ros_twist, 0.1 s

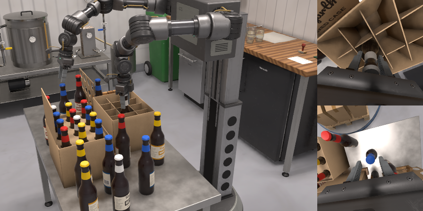R 711 -278 300, 26 1 -97, 4 -100 0, 50. L 458 -17 215, -2 0 -100, -67 -74 1, 45. Base. Camera 980 1502 988, -38 -81 -44, -91 42 0

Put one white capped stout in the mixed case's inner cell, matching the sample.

right_twist: {linear: {x: 0.000, y: 0.000, z: 0.000}, angular: {x: 0.00, y: 0.00, z: 0.00}}
right_gripper: {position: 0.050}
left_twist: {linear: {x: 0.000, y: 0.003, z: 0.003}, angular: {x: 0.00, y: 0.00, z: 0.00}}
left_gripper: {position: 0.051}
cmd_vel: {linear: {x: 0.000, y: 0.000}, angular: {z: 0.00}}
